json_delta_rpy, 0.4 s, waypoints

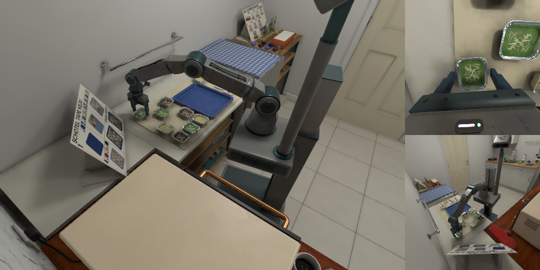R 735 108 40, 0 -1 -100, -100 8 0, 83. Base. Camera 26 967 872, 25 -68 -69, -93 -38 3

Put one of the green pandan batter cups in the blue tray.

{"arm": {"position": {"x": 0.0, "y": -0.1, "z": -1.5}, "rotation": {"roll": 0.0, "pitch": -0.1, "yaw": 0.0}, "grip": 0.61}, "base": {"forward": -0.1, "left": 0.0, "turn_left": 0.0}}
